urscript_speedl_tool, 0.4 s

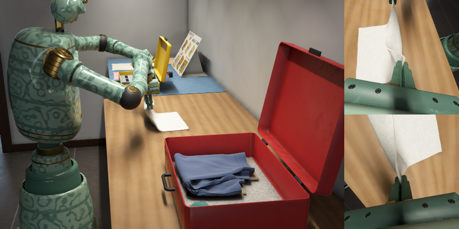R -111 607 2018, 14 99 2, 99 -14 3, 3. L -150 605 2252, 2 74 -67, -98 14 13, 3. Base. Camera 731, 0 30 95, 100 2 0

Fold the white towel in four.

speedl(in_tool([0.023, 0.064, 0.010, -0.03, 0.01, -0.02]), a=5) # right
rq_move(255) # right
speedl(in_tool([-0.035, -0.059, -0.019, 0.04, 0.09, -0.01]), a=5) # left
rq_move(255) # left
set_base([0.000, 0.000, 0.000])
